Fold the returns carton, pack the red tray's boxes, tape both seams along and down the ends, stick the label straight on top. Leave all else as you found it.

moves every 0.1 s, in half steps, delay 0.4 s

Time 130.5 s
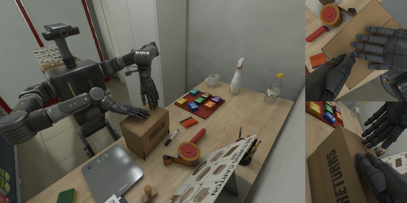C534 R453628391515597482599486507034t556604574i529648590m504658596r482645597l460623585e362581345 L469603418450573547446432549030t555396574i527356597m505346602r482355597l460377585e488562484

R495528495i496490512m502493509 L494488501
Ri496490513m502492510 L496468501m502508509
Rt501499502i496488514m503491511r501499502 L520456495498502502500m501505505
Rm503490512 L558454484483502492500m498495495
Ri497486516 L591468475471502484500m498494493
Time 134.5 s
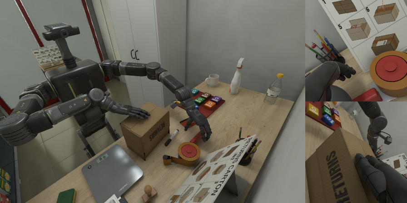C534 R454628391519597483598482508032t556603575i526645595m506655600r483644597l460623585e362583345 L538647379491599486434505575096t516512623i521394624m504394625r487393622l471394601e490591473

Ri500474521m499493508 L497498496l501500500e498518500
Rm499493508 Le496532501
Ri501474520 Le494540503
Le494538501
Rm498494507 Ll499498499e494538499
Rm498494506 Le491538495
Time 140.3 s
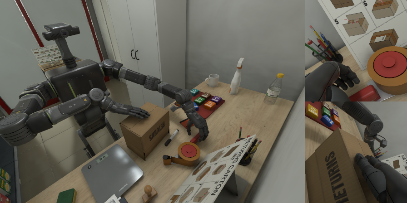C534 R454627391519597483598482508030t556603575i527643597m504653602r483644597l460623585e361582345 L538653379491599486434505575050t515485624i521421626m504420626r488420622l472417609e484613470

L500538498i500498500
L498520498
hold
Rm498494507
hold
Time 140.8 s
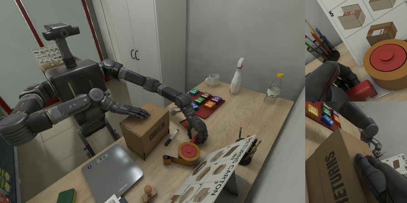C534 R454627391519597483598482508031t556603575i527644596m504654602r483644597l460623585e361582345 L538661379491599486434505575040t515480624i521426625m504424625r488423622l472421609e482616469

L500500498t500501500
hold
Ri500474520m498493507
Rm498494506 Lt500501500
hold
Rm499495505
Rm499494506 L499502496
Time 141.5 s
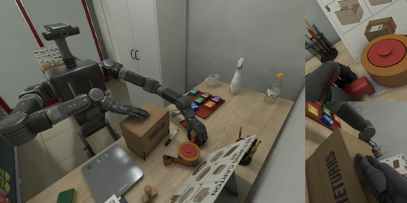C534 R454627391519597483598482507031t556603575i527644596m504654602r483644597l460623585e361582345 L538662379491599486434505575043t515482624i521424626m504424625r488424622l472421609e482616469

Rm499493506
hold
hold
Rm499492507 L496502501t500495500i500505500m500505500r500505500l500505500
Ri501475520 L494502503
Rm500493507 L493502507t500495500i500505500m500505500r500505500l500505500
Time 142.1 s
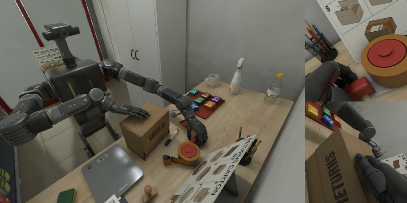C534 R454627391519597483598482508030t556603575i527644597m504653601r483644597l460623585e362582345 L538662379491599486434505575044t515483624i521424626m504424625r488424622l472421609e482616468

L493502505t500495500i500506500m500505500r500506500l500505500
Rm500493508 L495502505t500496500i500505500m500505500r500505500l500505500
Rm500494507 L495502505t500496500i500500499m500505500r500506500l500505500
Rm500493508 L495502507t500496500i500498500m500505500r500506500l500505500
L493500505t500496500m500505500r500506500l500505500
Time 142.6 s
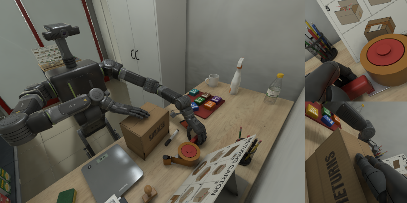C534 R454627391519597483598482508030t556603575i527644596m504653601r483644597l460623585e361582345 L537662380491599486434505575033t515478624i521430626m504430625r488430622l472427609e482617471

Lt500496500m500506500r500506500l500505500
Rm500493508 Lt500496500m500506500r500506500l500505500
L500502500t500496500m500506500r500506499l500505500
Rm500494507 Lt501493498i500505499m500503499r500501499l500501500
Lt503476491i499514496m500506496r500499499
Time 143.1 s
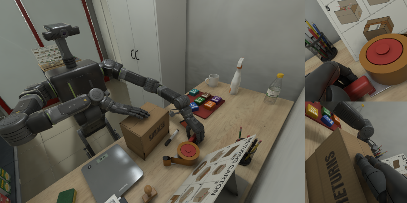C534 R454627391519597483598482507030t556603575i527644597m504653602r483644597l460623585e361582345 L536662381492599486434505575024t515472624i521430626m504437626r487439622l472436609e483618473

L500502500502500500500t505461482i499522493m500510495
L504498497507506491500t505461479i499520492m501512494r501506498
Ri500474520 L505492495514512482500t502475487i500519493m501509497r501508497l501503499
L507488493517516477500t501485493i500517494r501504499l501504499
Rm500494506 L507488493517518475500t500490496i499515495m500502500r500501500
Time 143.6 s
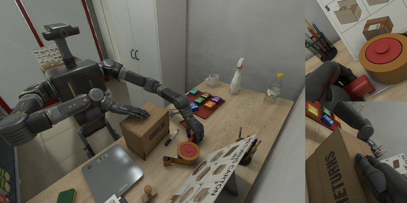C534 R454627391519597483598482507030t556603575i527644596m504654602r483644597l460623585e361583345 L536663382492599486434505575000t517455620i520439623m504444623r487440621l472438609e483618473

L507488493517518475500t499487494i498516494m500502500l501502500
L509490495517518475500t500482490i498518492m500503499r500501500l501502500
Ri499475520 L505492495512512484500t500480489i499519491m500504498r500502500
Lt500478488i498520491m500506497l501503499
L498498498501502496500t500479489r500502500l501504499
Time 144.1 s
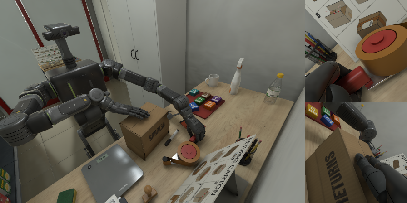C534 R454627391519597483598482507030t556603575i527643597m504653602r483644597l460623585e361583345 L538661381507600498444506583000t518451619i521442623m505451621r488446620l472441609e483615470

Li495518492
Li492515494r500502499
Rm500494507 Lt499477488
hold
Lt502477488i499519491m500504498r500501500l502506498
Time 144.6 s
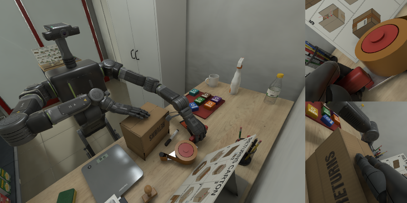C534 R454627391519597483598482507030t556603575i527644596m504653602r483644597l460623585e361583345 L539660381514599503449505586000t518453619i528446622m505454620r488448620l474439609e483614469

Rm501494506 L500496498m500505498
Ri500474520m501495506 Ll502505499
Li502520491m501505497r500501500l502504499
Rm501494506 Lm502506497
Rm501495506 Lr500501500
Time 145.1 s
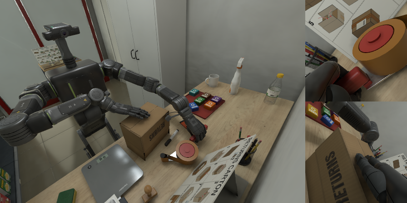C534 R454627391519597483598482507031t556603575i527644596m504654602r483644597l460623585e361583345 L539660381514599503450505586000t514452620i518444623m503455620r488450619l472441609e483614469

Rm501495505
Rm501495505 L498496498t499507500i501515493m502507493r502511492l505514494
Rm501494506 Lt496526503i500516492r503515490
Rm501495505 Lt494534504r502515489l504510496
Rm501495504 Lt494533503r502513488l503506497
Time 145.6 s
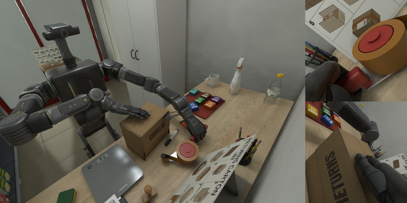C534 R454627391519597483598482507031t556603575i527644597m504654602r483644597l460623585e361582345 L539660381514599503449505586000t515453620i520445623m503456620r488451619l472441609e483614469

Ri499475519m501495504 L498500500t494523500r502512487l503505497
Rm501495503 Lr501511487
Ri499476519m501496502 Lt499502500r499510486
Rm501497501 Lt500497501r499509485
Rm501495503 Lt500495501r499507486
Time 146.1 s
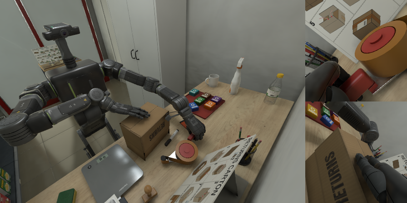C534 R455627391519597483598482507030t556603575i527643597m504653603r483644597l460623585e361582345 L539660381515599503449505586015t509491623i520461615m505462614r492473601l477458602e483614469

Rm501499500
Rm501500500 Lr500501495
Rm501496505
hold
Rm502494508 L500498498i500502497m500501496r500495500l501502496
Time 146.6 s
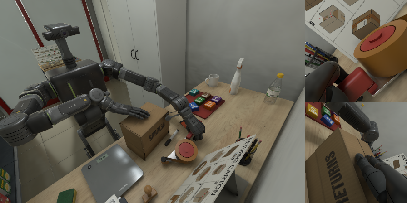C534 R454628391519597483598482507031t556603575i527644596m504653599r483644597l460623585e361582345 L539660381515599503449505586013t509489624i520461615m505462614r491483584l479459601e483614469

Li500504495m500508490r501493502l504509492
Li500505494m500511487l505510490
Ri500475520m501496505 Li499504494m500510487r501497502l505509490
Li499503494m500505490l504508490
Rm501495506 Lt500501500i499503495m500502493l503505492
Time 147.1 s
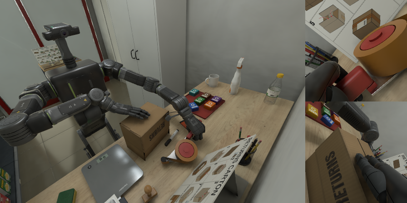C534 R454628391519597483598482507031t556603575i527644596m504654601r483644597l460623585e361583345 L539660381515599503449505586010t509488624i520463612m506465609r491479583l480461598e483614469

Rm501494507 Lt500505500i500502494m500500494l503503493
Lt500507500i500502494m500500494l503502494
Lt500507500i500501495m500499494l503501494
Lt500505500i500501494m500499494l503501494
Lt500503500i500501494m500499494l503501494
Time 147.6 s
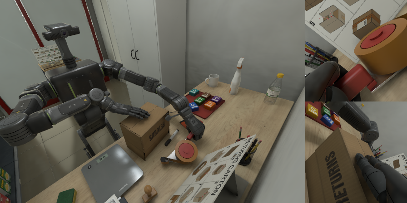C534 R454628391519597483598482507031t556603575i527644596m504654601r483644597l460623585e361583345 L539660381515599503449505586004t509490624i519469603m506474593r492477585l482472586e483614469

Lt500502500i500501494m500499494l502500494
Li500500495m500498495l502500494
Li500500495m500498495l502500495
Li500500495m500498495l502499494
Lt502485500i500499495m500498495r500499495l501499495
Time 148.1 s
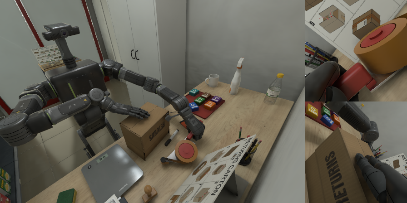C534 R454628391519597483598482507031t556603575i527644596m504654601r483644597l460623585e361583345 L539660381515599503449505586011t509498624i519470593m506473583r492476585l482473579e483614469

Lt505470500i500499494m500497495r500500494l501499494
Lt505463498i500499495m500497495r500500494l501500494
Ri499475520 Lt506462493i500499495m500498495r500499494l501500493
Rm501493507 Lt507461485i500499495m500498494r500499494l501501492
Lt503461479i500500494m499499492r499499494
L498496498t503464475i500500492m499501491r499498494
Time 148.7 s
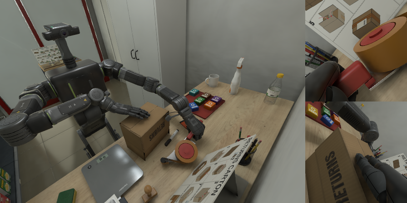C534 R454628391519597483598482507031t556603575i527644596m504654601r483644597l460623585e361583345 L539660381515599503449505586000t512479624i519470583m506470577r492476581l483472573e483614469

Lt504467474i500501492
Lt505470473i501503488r499498495
Li501503489r499498495
Lt504473478r499498495
Lt508475481i500500492r499498494
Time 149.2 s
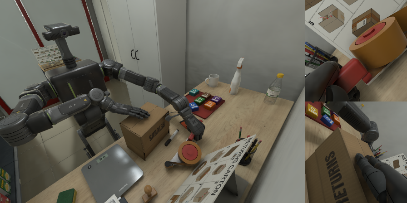C534 R454628391519597483598482507030t556603575i527644596m504653602r483644597l460623585e361583345 L539660381515599503450505586000t515447612i519464578m504465576r492474574l482472572e483614469

Rm502493508 Lt509475479r499499493
Li499501492
Lt507476480
L498494498
hold
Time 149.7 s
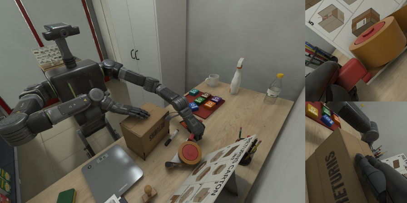C534 R454628391519597483598482507030t556603575i527644596m504653602r483644597l460623585e361583345 L539661381515599504449504586000t516441607i521462577m505465576r492472572l482472571e483614469

Rm501493507 Lt506476479
L498494498
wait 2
L498460474498508500500
L499422450499518496500
Rm502493508 L494392428499526494500
L488394431499530492500
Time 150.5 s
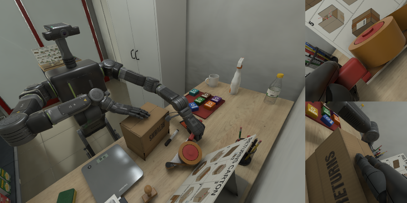C534 R454628391519597483598482507030t556603575i527644596m504653602r483644597l460623585e361583345 L539660381515599504449504586000t516440606i521461577m505466575r492472572l482472571e483614469

L480394432497532492500
Rm501493507 L475396435497532490500
Rm501494507 L467398436497534490500
L461402437496536488500
Rm501493507 L453406440496536488500
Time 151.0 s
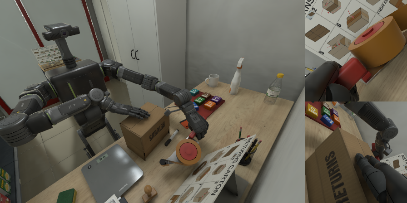C534 R454628391519597483598482507031t556603575i527644596m505654602r483644597l460623585e361583345 L538637366522598500470506595000t516440606i521461577m505466575r492472572l482472571e481601455

L446412445498536486500
L441416450498538486500
L437422452496538486500
L432430459496538486500
L428436462496538484500
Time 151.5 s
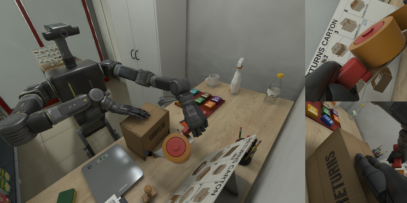C534 R454628391519597483598482507031t556603575i527644596m504654602r483644597l460623585e362582345 L529618352531595493497508600000t516440606i521461577m505466575r492472572l482472571e475588443

L425440466496538484500
L423444470494536485500e499490496
Rm501493508 L422452475494536485500e502496502
Rm501492508 L422456478494536483500e504500501
L421464481496534482500e502502498
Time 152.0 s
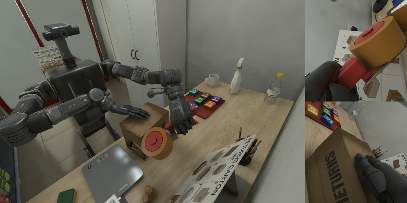C534 R454628391519597483598482507031t556603575i527644596m504654602r483644597l460623585e362582345 L514602342540589480529508595000t516440606i521461577m505466575r492472572l482472571e471582439

L419464481493534481500
L419464483493534481500
L419472487493534479500
L420474491493532479500
L420480493493530477500
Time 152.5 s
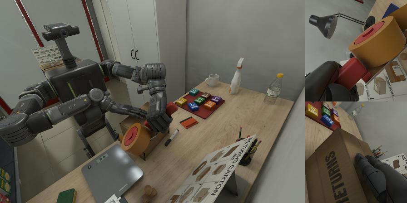C534 R454627391519597483598482507030t556603575i527644596m504653602r483644597l460623585e362582345 L496592336547580463556504582000t516440606i521461577m505466575r492472572l482472571e472583440

L423482495493530477500
L423486495492530475500
L425486496492528475500
L427490498494528473500
L429492500494526471500
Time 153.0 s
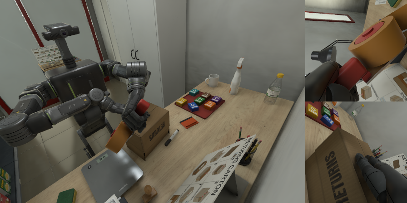C534 R454627391519597483598482508030t556603575i527644596m504653602r483644597l460623585e362582345 L478586332551567446576495565000t516440606i521461577m505466575r492472572l482472571e472586440

L434496501494524471500
L436498503494524471500
L440498504494522469500
L442500506495520466500
L444502506495520466500
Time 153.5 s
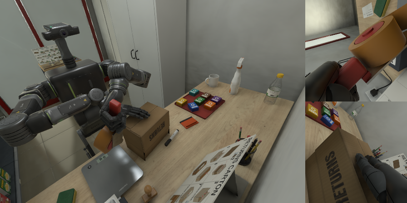C534 R454627391519597483598482508030t556603575i527644596m504653602r483644597l460623585e362582345 L461584331552550431585478548000t517440606i521461577m505466575r492472572l482472571e472588440

L450502507497518466500
L456504506498516468500
L470502504499510478500
hold
Rm501493509
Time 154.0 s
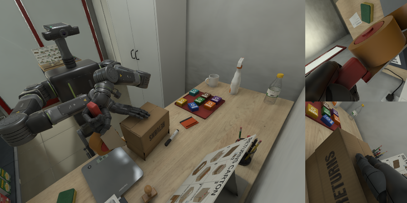C534 R454627391519597483598482508030t556603575i527644596m504653602r483644597l460623585e362582345 L447584332551531420583456535000t517440606i521461577m505466575r492472572l482472571e472589440

L500498500502500500500
hold
hold
L515496518500500500500
L529494532
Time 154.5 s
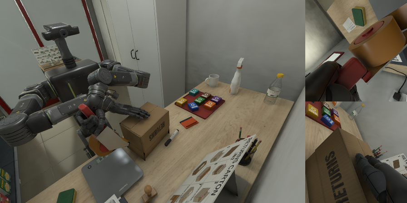C534 R454627391519597483598482508031t556603575i527644596m504654602r483644597l460623585e362582345 L444584333550525417579448532000t517440606i521461577m505466575r492472572l482472571e471588439

Rm501492508 L538494539507496493500
L531494532516492488500t507476479
Ri498475520m501493507 L517494520516492488500
Rm501494506
Rm501493507 Lt507476479
